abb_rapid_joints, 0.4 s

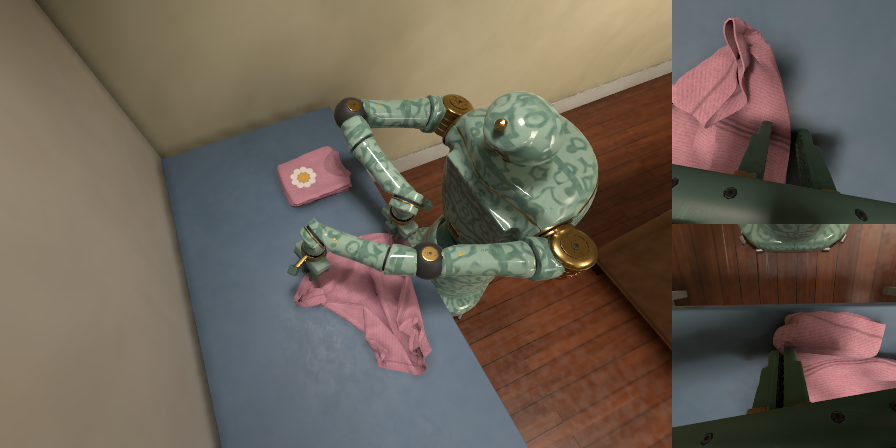R joints 119 20 -105 126 118 -89 119, 383 -45 39, 1 0 -100, -21 98 0, 3. L joints 102 -16 -93 28 105 -95 -88, 686 -39 16, 23 9 -97, 29 -96 -2, 27. Torso joints 172. Base. Camera 711 296 971, -16 -43 -89, -92 39 -2
T_ROB_R: MoveAbsJ [118.7,19.8,-105.1,126.1,118.4,-89.1,118.6], vmax, fine, tool0;
T_ROB_R: g_MoveTo 3.2;
T_ROB_L: MoveAbsJ [102.3,-16.5,-93.3,28.4,105.0,-95.1,-87.8], vmax, fine, tool0;
T_ROB_L: g_MoveTo 27.0;
Set_torso [171.7];
Set_base [0.0,0.0,0.0];

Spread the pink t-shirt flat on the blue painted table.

T_ROB_R: MoveAbsJ [118.7,19.8,-105.1,126.1,118.4,-89.1,118.5], vmax, fine, tool0;
T_ROB_R: g_MoveTo 5.2;
T_ROB_L: MoveAbsJ [102.2,-15.5,-93.4,30.2,104.7,-94.4,-87.1], vmax, fine, tool0;
T_ROB_L: g_MoveTo 14.9;
Set_base [0.0,0.2,0.0];
